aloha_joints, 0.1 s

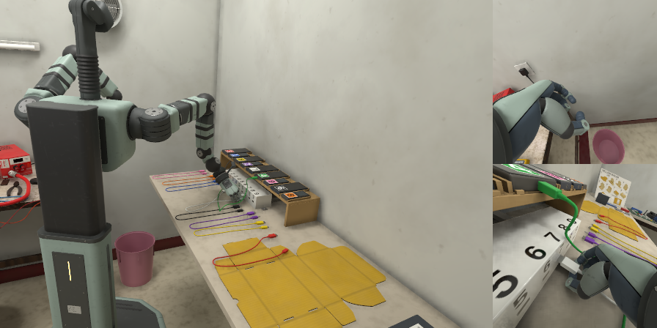R joints 105 24 -2 104 51 -3 137, 313 -513 3, 23 -44 -87, -88 -47 1, 0, tips 14 35 90, 17 42 92, 5 38 53, -8 36 47. L joints 135 -3 25 104 41 9 71, 596 134 201, 41 -29 -87, -57 -82 0, 11, tips 15 -23 90, 14 -56 91, 6 -36 62, -8 -34 55. Torso joints 747. Base. Camera -1002 -581 647, 94 4 -33, 7 -99 8
[2.363, -0.060, 0.434, 1.819, 0.708, 0.156, 1.243, 0.13, 0.015, -0.023, 0.090, 0.014, -0.056, 0.091, 0.006, -0.036, 0.062, -0.008, -0.034, 0.055, 1.834, 0.419, -0.036, 1.810, 0.882, -0.059, 2.386, 0.00, 0.014, 0.035, 0.090, 0.017, 0.042, 0.092, 0.005, 0.038, 0.053, -0.008, 0.036, 0.047, 0.747, 0.000, 0.000, 0.000]

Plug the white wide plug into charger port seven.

[2.363, -0.060, 0.434, 1.819, 0.707, 0.156, 1.243, 0.10, 0.015, -0.026, 0.090, 0.014, -0.053, 0.091, 0.006, -0.036, 0.062, -0.008, -0.033, 0.055, 1.836, 0.416, -0.031, 1.824, 0.886, -0.054, 2.398, 0.00, 0.015, 0.041, 0.087, 0.017, 0.035, 0.087, 0.005, 0.037, 0.053, -0.008, 0.036, 0.047, 0.747, 0.000, 0.000, 0.000]
